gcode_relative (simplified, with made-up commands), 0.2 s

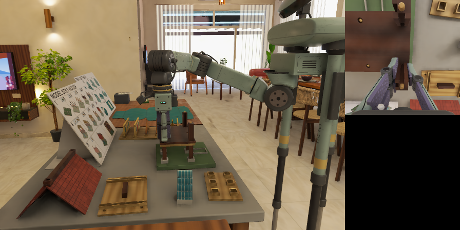R 716 194 116, -1 -2 -100, -1 100 -2, 18. Base. Camera 742 996 384, -7 -97 -24, -100 7 -2

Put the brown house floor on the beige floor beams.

G91 G1 X0.0 Y0.0 Z0.0 A0.2 B0.0 C0.0 S31.7
